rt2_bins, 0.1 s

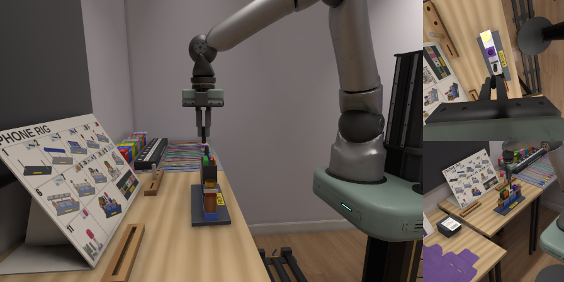R 510 -7 1020, 1 0 -100, -97 23 -1, 11. Base. Camera 548 654 1129, -9 -98 -20, -100 9 -1

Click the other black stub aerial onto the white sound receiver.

0 126 129 118 128 128 128 254 128 128 128
